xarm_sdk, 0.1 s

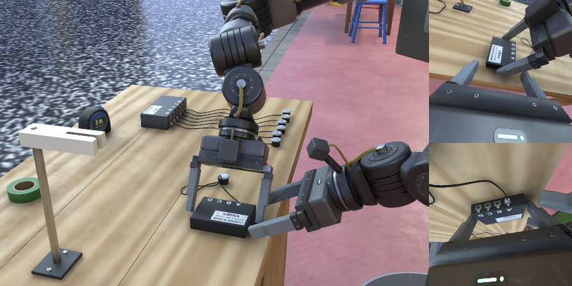R 667 -17 20, 42 41 -81, -70 72 0, 110. L 623 39 31, 61 -63 -49, -72 -69 0, 92. Camera 1010 584 467, -43 -80 -42, -88 48 -1
right.set_servo_cartesian([666.5, -16.7, 19.6, -179.8, 35.9, -135.9])
right.set_gripper_position(850)
left.set_servo_cartesian([623.3, 38.7, 31.1, -179.8, -61.0, -46.3])
left.set_gripper_position(711)

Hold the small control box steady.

right.set_servo_cartesian([666.4, -16.6, 22.9, -180.0, 36.0, -135.9])
left.set_servo_cartesian([623.3, 38.8, 31.3, -179.7, -60.9, -46.3])
